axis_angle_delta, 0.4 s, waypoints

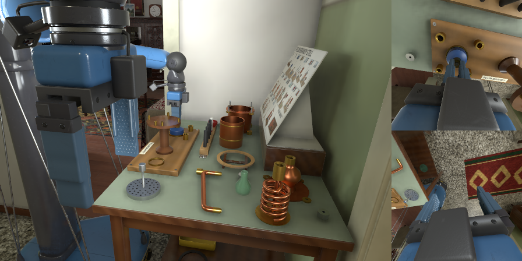R 475 -541 1042, 0 0 -100, 0 -100 0, 94. L 367 166 853, 0 0 -100, -1 -100 0, 13. Base. Camera 613 -764 1176, -17 92 -35, 98 19 2

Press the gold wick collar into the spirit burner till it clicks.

right position: 0.2 0.0 0.0; rotation: -0.31 0.95 0.04 0.1
left position: 0.0 0.0 0.5; rotation: -0.46 0.88 -0.16 0.2; gripper: 3.7
base: 0.1 0.0 0.0
